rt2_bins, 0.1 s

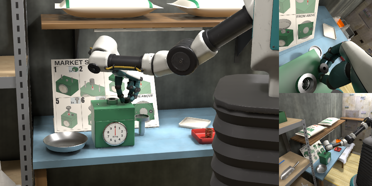R 519 -423 167, -1 0 -100, -59 -81 0, 19, tips 15 30 124, 24 64 124, 5 63 124, -10 41 57, -22 42 51. Base. Camera 62 1148 620, 24 -94 -26, -97 -25 1

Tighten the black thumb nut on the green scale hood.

0 128 128 128 128 128 124 245 128 128 128 128 128 128 128 128 128 128 128 128 128 128 128 128 128 128
